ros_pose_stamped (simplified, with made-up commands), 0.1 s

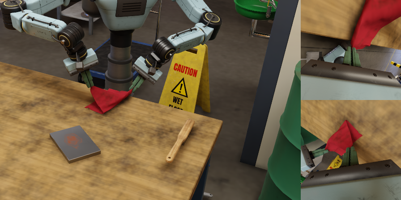R 457 -303 93, 0 32 -95, 0 -95 -32, 2. L 420 -107 20, -15 -49 -86, -62 -63 47, 3. Camera 1809 -738 885, -76 39 -51, 41 91 8
right_pose: {position: {x: 0.4570, y: -0.3026, z: 0.0935}, orientation: {x: -0.986, y: 0.001, z: 0.002, w: 0.164}}
right_gripper: {position: 0.0018}
left_pose: {position: {x: 0.4195, y: -0.1071, z: 0.0201}, orientation: {x: 0.902, y: -0.339, z: 0.015, w: 0.266}}
left_gripper: {position: 0.0025}

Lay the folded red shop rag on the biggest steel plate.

right_pose: {position: {x: 0.4578, y: -0.3124, z: 0.0709}, orientation: {x: -0.976, y: 0.001, z: 0.005, w: 0.220}}
right_gripper: {position: 0.0034}
left_pose: {position: {x: 0.4195, y: -0.1071, z: 0.0199}, orientation: {x: 0.902, y: -0.339, z: 0.015, w: 0.266}}
left_gripper: {position: 0.0021}
